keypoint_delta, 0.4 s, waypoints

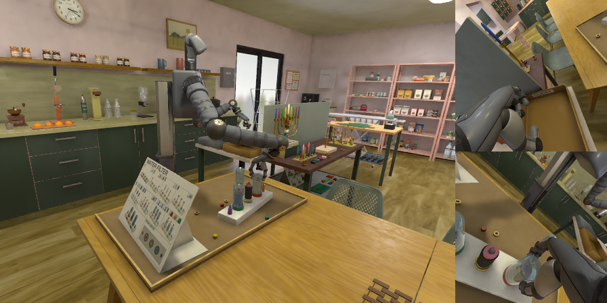R 171 454 1164, 0 100 0, -75 0 67, 49, tips 15 14 124, 24 77 126, 6 78 125, -10 41 66, -22 39 60. L 137 343 1909, 0 100 0, -92 0 38, 28, tips 16 -17 107, 16 -77 108, 6 -44 74, -10 -40 66, -21 -39 59. Base. Camera 1361, 1 27 96, 100 -3 0

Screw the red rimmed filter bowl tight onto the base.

R500501499458500497543500504t504539489i498482496m499482494r500500496l501500496 L500500499504500499496500503t500500500i500501500m500500500r500500499l500500500 B500500500
